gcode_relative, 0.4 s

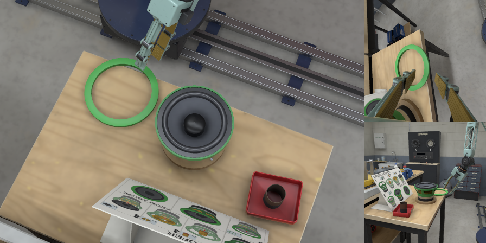R 575 278 60, 49 -18 -85, -81 26 -52, 70. Camera 1277 687 1661, -32 -14 -94, -39 92 0

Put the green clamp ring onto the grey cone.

G91 G1 X0.2 Y0.0 Z-6.4 A0.5 B-0.2 C-1.3 S69.9
